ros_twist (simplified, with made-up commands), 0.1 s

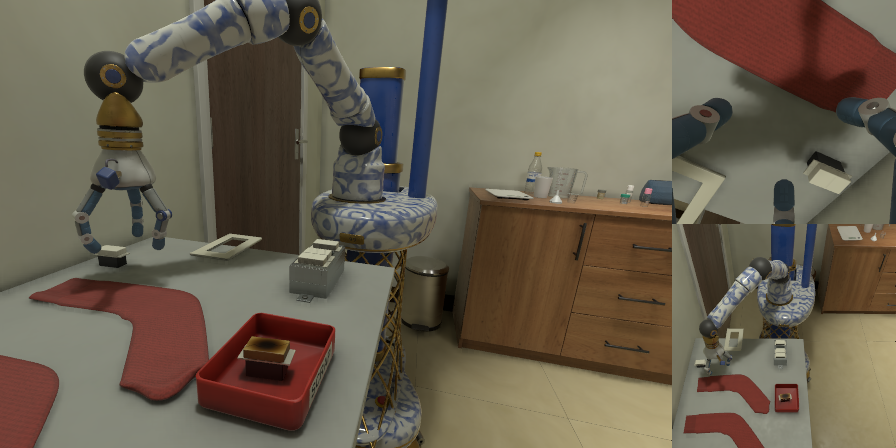R 547 -262 79, 0 -3 -100, 14 -99 3, 86, tips 0 -51 147, 44 26 147, -44 25 147. Base. Camera 947 236 264, -92 -30 -26, -32 94 4

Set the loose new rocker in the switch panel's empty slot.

twist: {linear: {x: -0.077, y: -0.203, z: -0.005}, angular: {x: 0.05, y: -0.02, z: 0.00}}
gripper: {position: 0.086}
thumb: {thumb_x: 0.000, thumb_y: 0.000, thumb_z: 0.000}
index: {index_x: 0.000, index_y: 0.000, index_z: 0.000}
middle: {middle_x: 0.000, middle_y: 0.000, middle_z: 0.000}
cmd_vel: {linear: {x: 0.000, y: 0.000}, angular: {z: 0.00}}
